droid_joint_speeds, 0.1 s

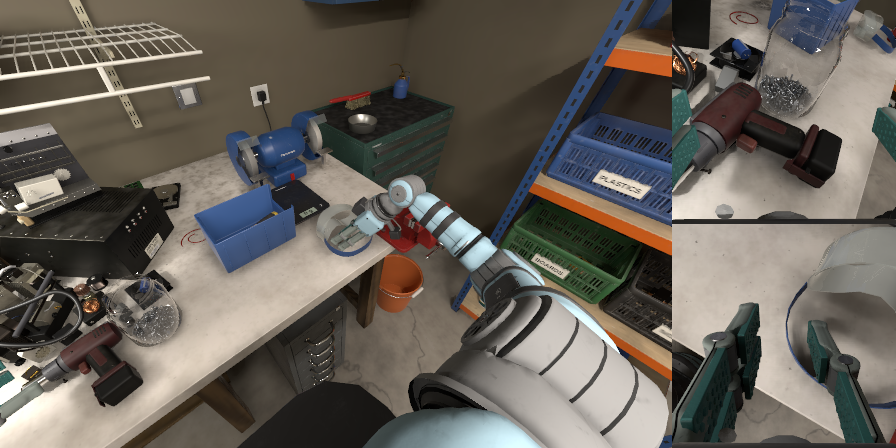R joints 13 52 91 70 -72 -29, 464 -396 99, 52 29 -81, 49 -87 0, 35. L joints 36 30 51 96 -82 -68, 535 246 133, 43 -85 -29, -81 -51 30, 120. Torso joints 443. Camera 84 -53 629, 56 -46 -69, -64 -77 0

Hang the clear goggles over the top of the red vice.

[0.14, -0.50, -0.51, -0.35, 0.15, -0.34, 0.71, 0.02, -0.01, -0.04, -0.01, -0.01, -0.02, 0.00, 0.000]
